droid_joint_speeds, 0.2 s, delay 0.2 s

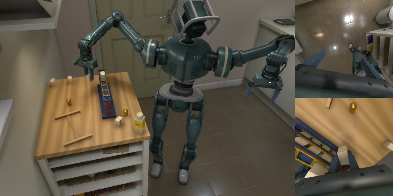R joints 44 134 -58 112 -63 75 -5, 194 -566 1125, 1 -1 -100, -20 -98 0, 25. L joints 14 116 5 119 122 -94 28, 309 382 1209, 0 0 -100, 0 -100 0, 110. Torso joints 472. Base. Camera 1250 3 1845, -78 -15 -61, -20 98 2

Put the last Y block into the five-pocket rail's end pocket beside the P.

[0.70, 0.11, 0.05, 0.39, -0.10, 0.54, -0.73, 1.00, 0.00, -0.01, -0.01, -0.01, 0.00, 0.00, -0.01, 0.00, 0.000, 0.000, 0.000, 0.00]
